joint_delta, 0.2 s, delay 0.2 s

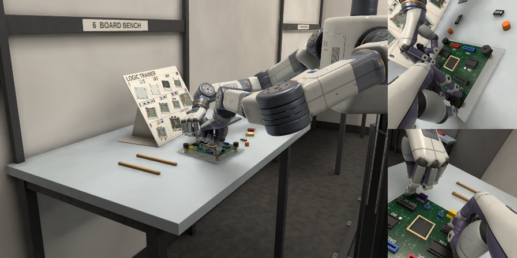R joints 36 51 -48 94 103 -49 -39, 523 -168 34, -7 37 -93, 54 80 28, 0, tips 21 44 80, 17 50 125, 6 43 75, -10 40 66, -22 39 60. L joints 71 25 -92 104 62 -49 15, 461 -59 38, 0 0 -100, -36 93 1, 1, tips 5 -34 125, 25 -56 126, 7 -45 74, -10 -41 66, -22 -39 59. Torso joints 675. Base. Camera 573 1092 433, -3 -96 -27, -100 3 0

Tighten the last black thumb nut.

R497491493484495499490500t501500501i498512502m500500500r500500501l500500500 L501497500493507502493505t497504500i504496500m500500500r500500500l500500500 T499 B500500500
